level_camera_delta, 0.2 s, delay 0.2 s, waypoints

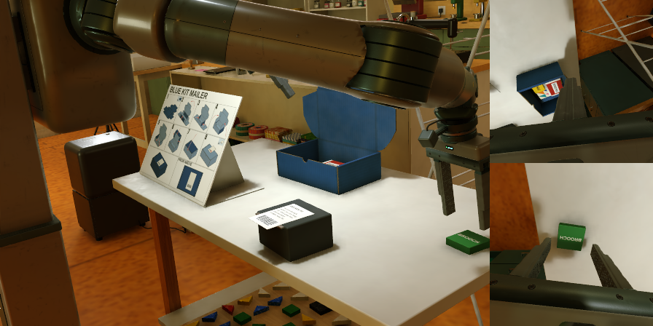R 390 449 997, 14 99 7, -44 0 90, 79. L 111 308 1714, 50 81 -30, 78 -27 56, 0. Base. Camera 516, -3 29 96, 100 10 0

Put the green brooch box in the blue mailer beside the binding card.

R500506501499499501507 L500500501500499501502 B500501500
